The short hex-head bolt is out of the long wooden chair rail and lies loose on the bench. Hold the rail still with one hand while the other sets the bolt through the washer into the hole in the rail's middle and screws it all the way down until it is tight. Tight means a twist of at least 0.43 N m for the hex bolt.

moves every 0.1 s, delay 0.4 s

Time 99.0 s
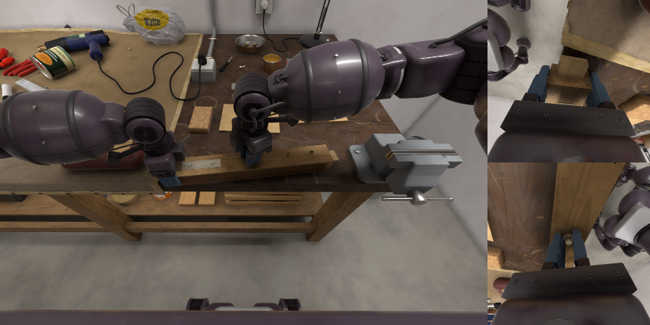C553 R505596327500600500552500414016e589529319 L453604321500600500487500599060e373544290

R500499500500441500500
R500500499500441500500
R500500499500441500500e498491501
R500500500500442500500
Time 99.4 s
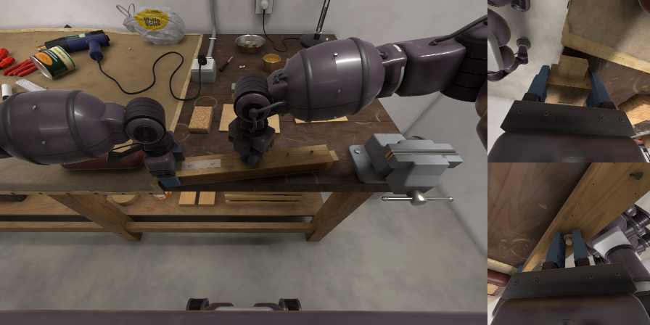C553 R505596327500600500592500460016e588526319 L453604321500600500487500599060e373544290

R500499500500442500500
R501500500500441500500
R500500500500441500500e498492501
R500500500500441500500
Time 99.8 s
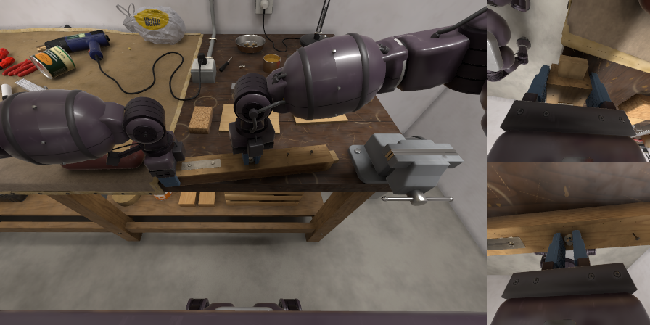C553 R505596327500600500591500541016e587523320 L453603321500600500487500599060e374544290

R500499500500441500500
R501500500499442500500
R500500500500442500500e498493501
R500500500500441500500
